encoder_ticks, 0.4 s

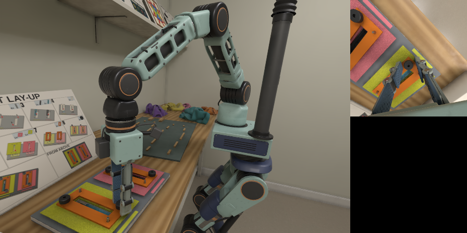R joints -68 46 -2 81 2 53 -172, 266 533 52, 0 0 -100, -84 55 0, 36. Torso joints 335. Base. Camera 47 845 359, 29 -93 -24, -95 -31 6
1277,2571,2020,2973,2071,2646,92,36,335,0,0,2048

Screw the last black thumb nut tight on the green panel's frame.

1277,2571,2020,2971,2072,2648,92,18,335,0,0,2048
